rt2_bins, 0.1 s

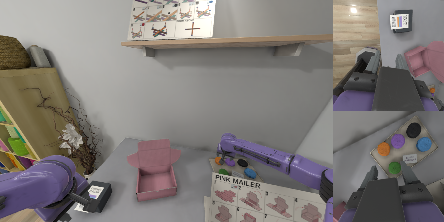R 542 -547 960, 29 -37 -88, -71 -70 5, 68. L 408 195 1112, 26 13 -96, 73 -67 11, 47. Base. Camera 138 -27 1539, 87 -26 -43, -29 -96 0

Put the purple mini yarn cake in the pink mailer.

0 132 113 117 127 124 117 64 128 128 128 128 128 128 126 128 128 128
